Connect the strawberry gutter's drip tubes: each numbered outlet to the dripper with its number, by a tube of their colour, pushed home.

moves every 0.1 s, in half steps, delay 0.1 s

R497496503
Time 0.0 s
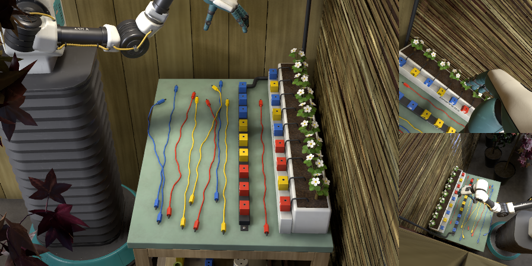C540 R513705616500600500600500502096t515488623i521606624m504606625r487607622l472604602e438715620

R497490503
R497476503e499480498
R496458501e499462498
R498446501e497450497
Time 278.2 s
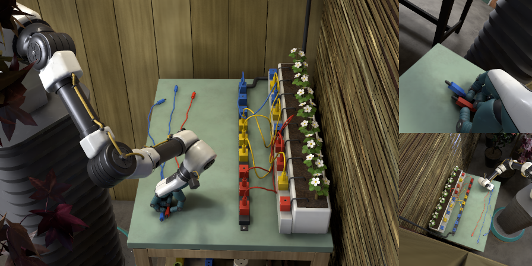C540 R467812521499598481400500501002t518537605i518563606m506544573r490540565l479539559e438729490

R500492502i500498500r500501498l500500498
R500484502
R499474504i500498500
R500458508t500503499m500500499r500500499
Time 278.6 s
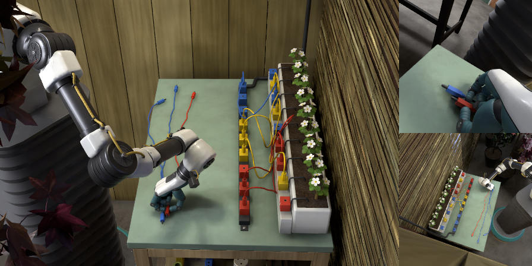C540 R467810521500598481400500501000t518537605i518562607m506544571r490541563l478539557e439726488

R501444515i501497499
R499444514t501504498i501496498l501500499
R500454512t501505498i501495498m500500499r500500499
R498472508t501506497
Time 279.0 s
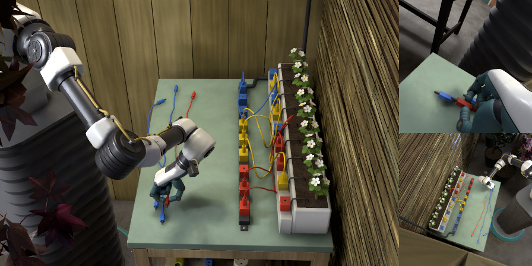C540 R467800523500598481400500501000t518537605i518561607m506544570r490541562l479539556e447713485

Ri501494498
Rt501507496i501493497m500500499l500501499
R500496502t501508496r499500499
Ri501492496
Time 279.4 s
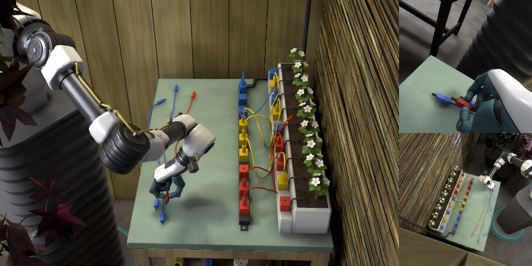C540 R467799524500598481400500501000t518538605i518561607m507544569r490541562l479540555e449711485

Rt501509495m500500499
R500498502
R500506500t501511494i502491495r500501499l500500499
R499518496
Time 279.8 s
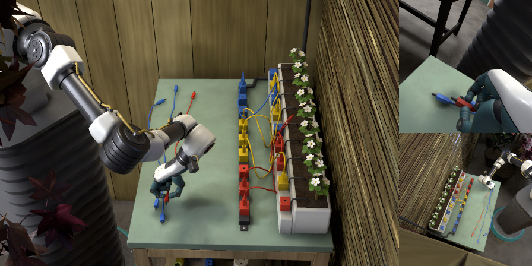C540 R467799524500598481400500501000t518538606i518561607m507544568r490541561l479540555e448712485

R500534492t501512493i502489494m500500499r500501499
R498544489
R498546491
R497538495t502513492i503488493m500500499r500500499l501500499
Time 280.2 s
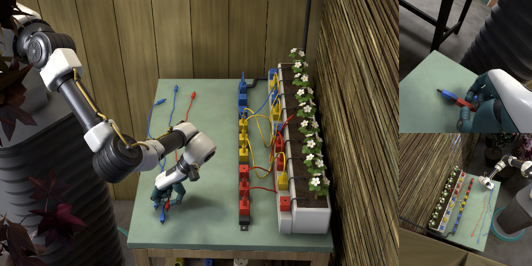C540 R467808522499598481400500501000t518538606i518561607m507544567r490542560l478540554e441723487

R498524498
R500512500t502514491i502487492r500500499
R500504502
Rt501515491i501485492m500501499r500501499
